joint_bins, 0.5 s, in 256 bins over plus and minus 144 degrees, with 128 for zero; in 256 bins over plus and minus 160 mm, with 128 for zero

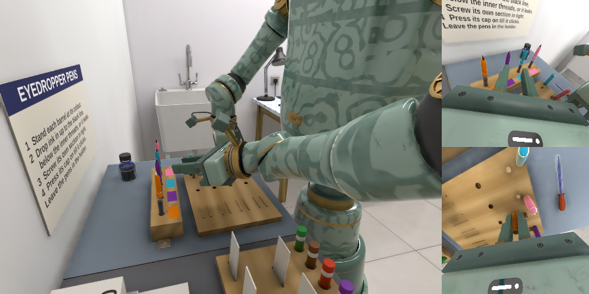R joints 32 27 -67 115 80 -124 122, 297 -93 47, 0 0 -100, -13 -99 0, 11. L joints 60 37 -113 113 -29 -56 -57, 416 23 128, 72 -63 -29, -65 -76 1, 26. Torso joints 449. Base. Camera 451 496 367, -23 -89 -39, -97 25 0

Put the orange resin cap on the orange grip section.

129 128 128 130 131 126 131 0 128 128 128 128 128 128 128 60 128 128 128 128
